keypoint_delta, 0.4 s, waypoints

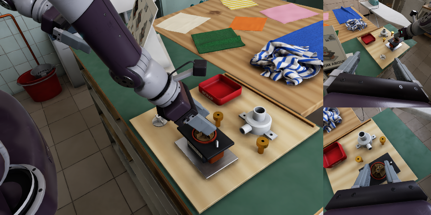R 48 393 393, 60 80 9, 14 0 -99, 42. L -214 246 605, 82 56 -14, -23 8 -97, 94. Base. Camera 1393, -9 65 76, 99 14 0

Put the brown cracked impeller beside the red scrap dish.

R500512500501500500501500500 L500500500 B500500500
